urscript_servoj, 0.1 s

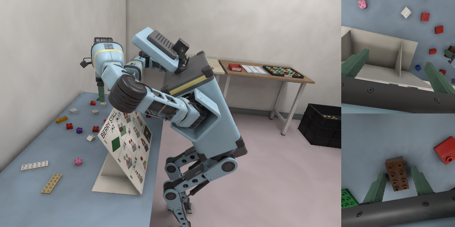R joints 133 33 -105 118 -88 77 -93, 435 -113 20, 1 1 -100, 5 100 1, 49. L joints 155 39 -92 100 119 -103 65, 465 181 275, 0 0 -100, 0 -100 0, 110. Torso joints 319. Base. Camera 181 1065 681, -1 -88 -47, -99 -4 9
servoj([2.3171, 0.5766, -1.8394, 2.0611, -1.5285, 1.3434, -1.6273]) # right
rq_move(140) # right
servoj([2.7089, 0.6774, -1.6027, 1.7530, 2.0711, -1.7994, 1.1268]) # left
rq_move(0) # left
set_torso([0.319])
set_base([0.000, 0.000, 0.0000])

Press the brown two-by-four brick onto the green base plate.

rq_move(233) # right
